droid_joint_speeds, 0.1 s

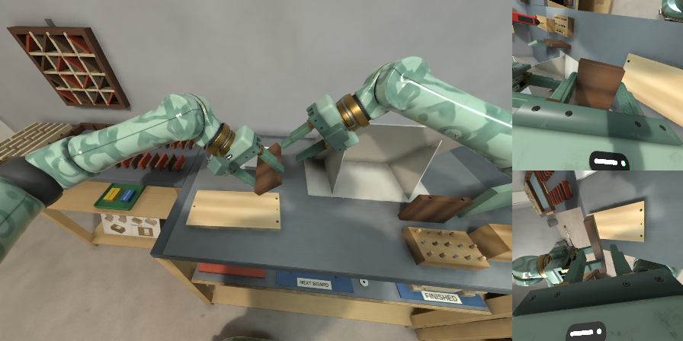R joints 91 41 -73 101 131 -76 78, 503 -54 255, 0 70 -71, -1 -71 -70, 44. L joints 80 37 -68 111 115 -72 -93, 460 7 208, 1 -71 -70, 1 71 -71, 70. Torso joints 289. Base. Head 5 46. Camera 166 7 526, 70 6 -72, 8 -100 0

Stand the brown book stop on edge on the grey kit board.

[-0.05, -0.13, -0.04, -0.03, -0.16, 0.10, 0.03, 0.60, 0.00, 0.01, 0.00, 0.00, 0.01, 0.00, -0.01, 0.46, 0.000, 0.000, 0.000, 0.00, 0.00, 0.00]
